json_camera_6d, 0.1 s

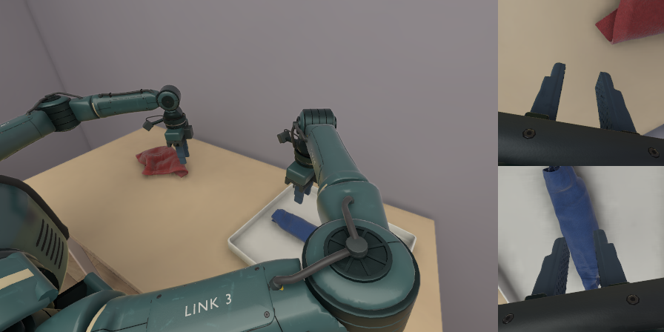R 137 72 589, 4 72 69, 66 -54 53, 26. L -223 -31 800, 5 81 59, 1 -59 81, 32. Base. Camera 548, 1 -82 -58
{"right": {"position": [0.137, 0.072, 0.589], "rotation": [-0.752, -0.432, 0.497, 0.658, -0.539, 0.526], "gripper": 0.026}, "left": {"position": [-0.223, -0.031, 0.800], "rotation": [-0.999, 0.028, 0.039, 0.015, -0.587, 0.809], "gripper": 0.032}, "base": [0.000, 0.000, 0.000]}

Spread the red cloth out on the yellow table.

{"right": {"position": [0.137, 0.072, 0.589], "rotation": [-0.752, -0.432, 0.498, 0.658, -0.539, 0.526], "gripper": 0.026}, "left": {"position": [-0.259, -0.032, 0.815], "rotation": [-0.991, 0.074, -0.110, -0.133, -0.569, 0.812], "gripper": 0.032}, "base": [0.000, 0.000, 0.000]}
